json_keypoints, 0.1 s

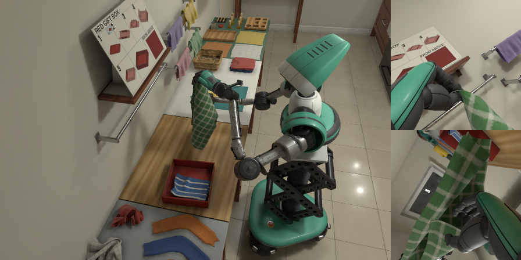R 547 -9 267, -7 62 78, -19 76 -62, 37, tips 15 21 124, 21 73 125, 4 73 125, -12 73 122, -28 76 109. L 551 53 494, 71 -41 -57, -50 28 -82, 0, tips 14 -44 124, 22 -50 126, 6 -50 126, -12 -47 122, -28 -49 109. Base. Camera 209 1222 1303, 22 -70 -68, -97 -26 -6
{"right": {"points": [555.4, -83.9, 173.1, 552.7, -30.9, 284.5, 541.8, 12.7, 248.7], "thumb": [15.2, 20.5, 124.4], "index": [20.9, 72.9, 125.3], "middle": [4.1, 73.0, 125.1], "ring": [-12.1, 73.4, 121.7], "little": [-27.8, 75.6, 109.3]}, "left": {"points": [465.4, 101.4, 563.0, 545.9, 55.4, 486.2, 555.9, 49.7, 502.6], "thumb": [14.1, -44.2, 123.8], "index": [22.4, -50.3, 125.7], "middle": [5.7, -50.3, 125.9], "ring": [-12.4, -46.8, 121.8], "little": [-27.6, -49.3, 109.1]}, "base": [0.0, 0.0, 0.000]}

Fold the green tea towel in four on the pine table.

{"right": {"points": [556.2, -80.8, 192.6, 553.4, -27.6, 303.9, 542.6, 15.7, 268.3], "thumb": [15.4, 20.2, 124.5], "index": [20.9, 73.1, 124.6], "ring": [-12.1, 73.2, 121.6], "little": [-27.8, 75.5, 109.3]}, "left": {"points": [465.0, 101.3, 563.4, 545.6, 55.4, 486.6, 555.6, 49.7, 503.0], "thumb": [21.2, -84.5, 97.6], "index": [17.4, -24.6, 112.0], "middle": [4.8, -36.5, 118.3], "ring": [-12.4, -47.4, 121.7], "little": [-27.6, -49.2, 109.1]}}
